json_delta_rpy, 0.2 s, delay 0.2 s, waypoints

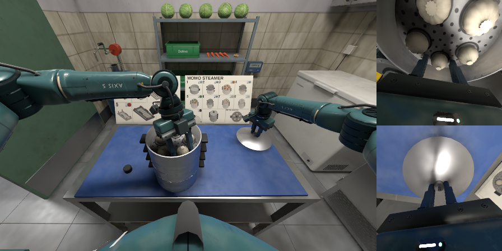R 608 -365 58, 6 -13 -99, 89 46 0, 23. L 371 18 208, -24 -20 -95, 60 -80 1, 52. Base. Head 0 40. Camera 114 0 526, 77 0 -64, 0 -100 0

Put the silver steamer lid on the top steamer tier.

{"right": {"position": {"x": 0.0, "y": 10.0, "z": 60.0}, "rotation": {"roll": 0.0, "pitch": 0.4, "yaw": 0.0}, "grip": 0.14}, "left": {"position": {"x": 0.0, "y": 10.0, "z": 50.0}, "rotation": {"roll": -0.1, "pitch": -0.1, "yaw": 0.4}}, "base": {"forward": 0.2, "left": -0.5, "turn_left": 0.0}}
